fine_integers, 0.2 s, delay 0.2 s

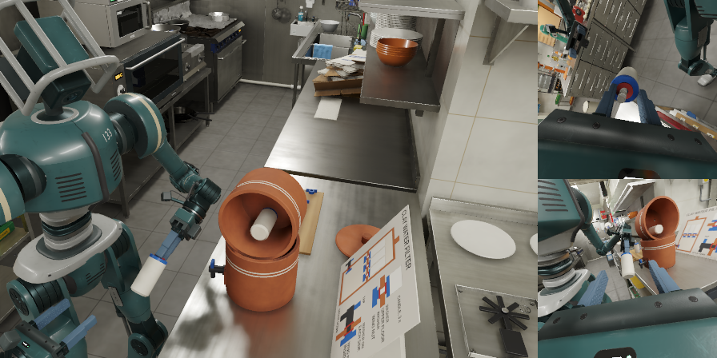R 288 -214 206, 0 100 5, 100 0 0, 72. L 270 57 161, -6 -86 -51, -33 50 -80, 36. Base. Camera 923 -566 919, -42 75 -51, 86 51 4
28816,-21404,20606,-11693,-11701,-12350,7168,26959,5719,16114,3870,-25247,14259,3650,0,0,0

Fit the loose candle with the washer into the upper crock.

28794,-21424,20578,-11692,-11704,-12355,7168,27967,-5436,19321,1268,-23836,19149,29,0,-1,-1
